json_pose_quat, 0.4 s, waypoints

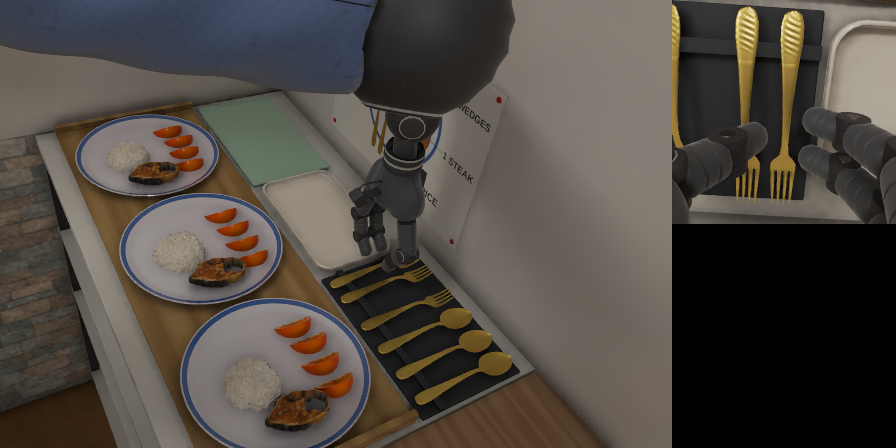R 720 -605 56, 0 -1 -100, 45 89 -1, 24, tips 0 -24 176, 15 23 178, -15 22 178. Base. Camera -2 -874 771, 67 34 -66, 54 -84 12
{"arm": {"position": [0.720, -0.605, 0.056], "rotation": [0.001, -0.232, -0.973, 0.004], "gripper": 0.024, "thumb": [0.000, -0.024, 0.176], "index": [0.015, 0.023, 0.178], "middle": [-0.015, 0.022, 0.178]}, "base": [0.000, 0.000, 0.000]}

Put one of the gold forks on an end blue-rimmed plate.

{"arm": {"position": [0.722, -0.604, 0.056], "thumb": [0.000, -0.023, 0.176]}}
